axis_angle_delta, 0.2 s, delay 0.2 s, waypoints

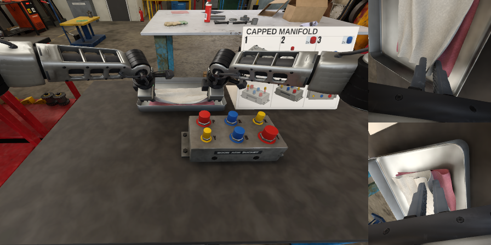R 622 -108 38, 50 0 -86, -86 -1 -50, 12. L 620 131 38, 51 1 -86, -86 -1 -51, 13. Base. Head 0 45. Camera 121 0 382, 71 0 -71, 0 -100 0

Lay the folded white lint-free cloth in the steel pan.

right position: -0.5 0.0 0.1; rotation: 0.13 0.97 0.20 0.1; gripper: 2.4
left position: -0.5 -0.1 -0.1; rotation: -0.02 1.00 0.02 0.6; gripper: 2.7
base: 0.0 0.0 0.0
